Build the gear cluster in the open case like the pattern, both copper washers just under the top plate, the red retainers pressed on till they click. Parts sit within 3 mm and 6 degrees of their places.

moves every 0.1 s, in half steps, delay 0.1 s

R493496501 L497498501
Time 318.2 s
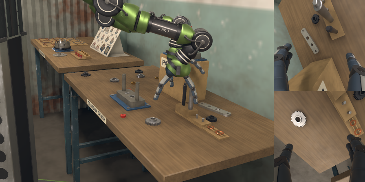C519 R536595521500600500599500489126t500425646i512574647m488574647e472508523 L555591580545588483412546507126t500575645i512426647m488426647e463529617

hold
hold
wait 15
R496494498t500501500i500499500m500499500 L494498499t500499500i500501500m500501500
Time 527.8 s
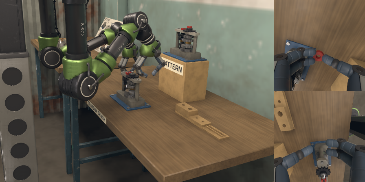C519 R512585557500600500410500455026t500478629i512521630m488521630e450574491 L490601634501600501576499565012t500514628i512485631m488484631e401574591

L507412400499516502500
L508438383499518502500
L511462371500520500500
L512486365498522499500
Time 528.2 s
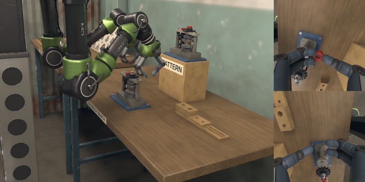C519 R512585557500600500410500455026t500478629i512521630m488521630e450574491 L492586619501600501581499559012t500514628i512485631m488484631e405574592

L511502366498522499500
L509512385497520501500t500494498
L507514409497516501500
L505512443
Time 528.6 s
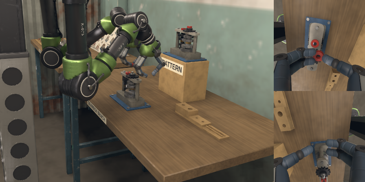C519 R512585556500600500410500455026t500478629i512521630m488521630e450574491 L494585598501600501587499549012t500514628i512485631m488485631e404574591

L501506470
hold
hold
hold
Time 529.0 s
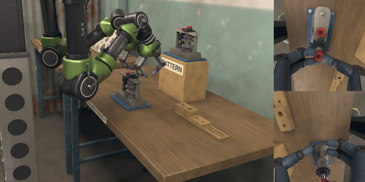C519 R512585557500600500410500455026t500478629i512521630m488521630e450574491 L494586591501600500589500545013t500515629i512485631m488485631e404574591

hold
L498500499500500504500
L501502498500500509500
L501504498501500512500
L500508500501500512500
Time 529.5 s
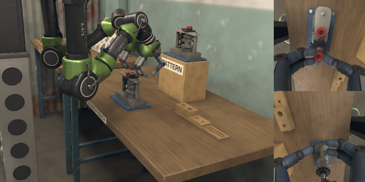C519 R512585556500600500410500455026t500478629i512521630m488521630e450574491 L495587591497600500589503545013t500515629i512485631m488485631e407574591

L500512500
L498514499
L498518499
L496518498
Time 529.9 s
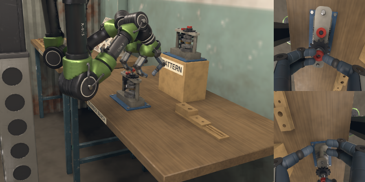C519 R512585556500600500410500455026t500478629i512521630m488521630e450574491 L495589591493600500589506545013t500515629i512485631m488485631e407574591

hold
L498506499
Li500509494m500510493
hold
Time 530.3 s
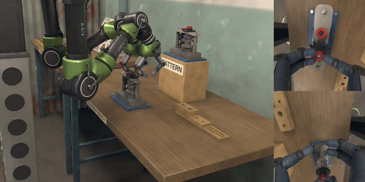C519 R512585556500600500410500455026t500478629i512521630m488521630e450574491 L495591591494600500589506545013t500515629i512485631m488485631e407574591

hold
L498504499t500488494i500512493m500513492
L498510499t500486493i500514492m500514491
L498514499502500501500t500486492
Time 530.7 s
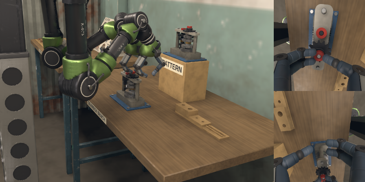C519 R512585556500600500410500455026t500478629i512521630m488521630e450574491 L495591591494600500589506545012t500515629i512485630m488485630e406574591

L498516499i500514491
L498518499
L498520499t500488494m500515490
hold
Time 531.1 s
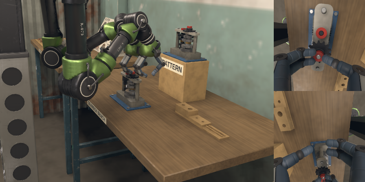C519 R512585556500600500410500455026t500478629i512521630m488521630e450574491 L495592591494600501589505545012t500514627i512485630m488485630e406574591

L497516501t500485491i500514494m500513494
L497510501
L497502501
L498498499
L498494499
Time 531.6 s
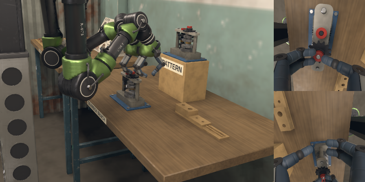C519 R512585556500600500410500455026t500478629i512521630m488521630e450574491 L495592591493600501589506545011t500512625i512484631m488484630e406574591

L498492499
hold
hold
Lt500488492i500514491m500514492
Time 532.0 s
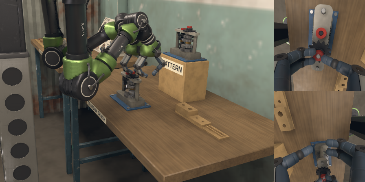C519 R512585557500600500410500455026t500478629i512521630m488521630e451574491 L495591591493600501589506545010t500512626i512485632m488484631e407574591

hold
hold
L498498499t500493496i500507496m500507496
L498500499t500499500i500501500m500501500
Lt500502500i500498500m500498500
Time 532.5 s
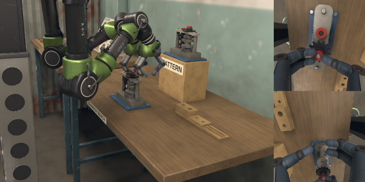C519 R512585557500600500410500455026t500478629i512521630m488521630e450574491 L495591591493600501589506545010t500512626i512485632m488485631e407574591

Lt500503500i500497500m500497500
L498492499t500505500i500495500m500495500
L498486499t500506501i500494500m500494500
L498478499t500506502i500496499m500496499
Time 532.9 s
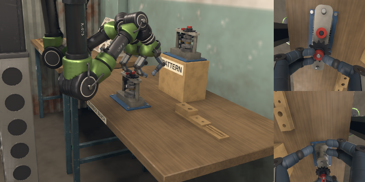C519 R512585556500600500410500455026t500478629i512521630m488521630e450574491 L495590591493600501589506545017t500516627i512481632m488481632e407574591

L498474499t500505502
L498478499t500504502
hold
hold
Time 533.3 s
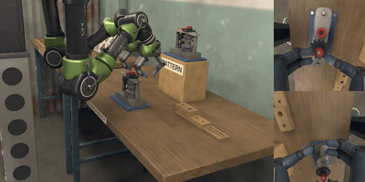C519 R512585556500600500410500455026t500478629i512521630m488521630e450574491 L495587591493600501589506545026t500522629i512478631m488478631e409574590

hold
hold
Rt500491500i500508500m500509500 L489496519500496500500t500509500i500492499m500492500
Rt500483509i500517509m500517509 L477494540499488497500t500517509i500483508m500483509
Rt500480515i500520515m500521515 L461490570499480497500t500520515i500480515m500480515
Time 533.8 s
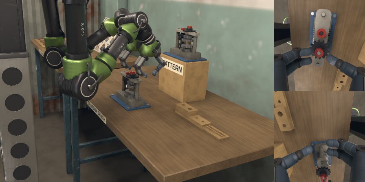C519 R512585556500600500410500455040t500471631i512528632m488528632e450574491 L494586593493600500588506547040t500529631i512472632m488472632e408574591

Rm500515513 L451486592500474496500i500485513m500485513
Rt500492507 L443484604500470496500t500508507
Ri500502502 L441482609503468495500
L440482611503466495500
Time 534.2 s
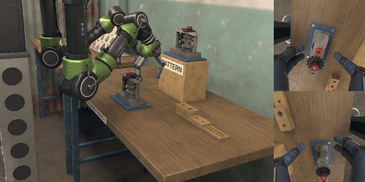C519 R512585557500600500410500455070t500456644i512543645m488543645e450574491 L487584607496600499581504558069t500544644i512457645m488457645e403574591

L440482611503466495500
L440484611502466496500
L441484607503468497500
L450486594503472497500
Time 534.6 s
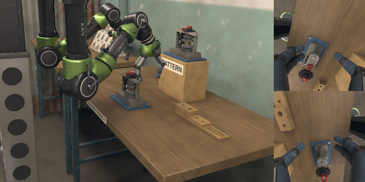C519 R512585557500600500410500455070t500456644i512543645m488543645e450574491 L477582625499600498569502573070t500544644i512457645m488457645e398574590

L459488574503478497500
L474492545
hold
hold
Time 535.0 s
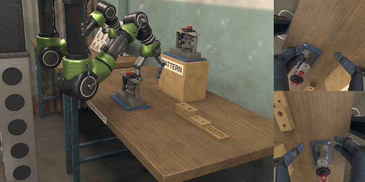C519 R512585557500600500410500455070t500456644i512543645m488543645e450574491 L471580636501600499560500580070t500544644i512457645m488457645e399574589

L497498501
hold
hold
hold
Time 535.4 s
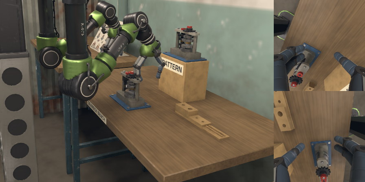C519 R512585557500600500410500455070t500456644i512543645m488543645e450574491 L471580637500600500560500580070t500544644i512457645m488457645e399574589

hold
hold
hold
hold
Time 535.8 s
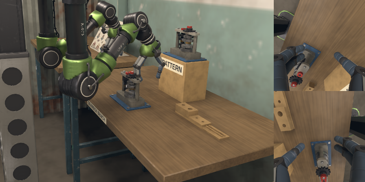C519 R512585557500600500410500455070t500456644i512543645m488543645e450574491 L471580637500600500560500580070t500544644i512457645m488457645e399574589

done
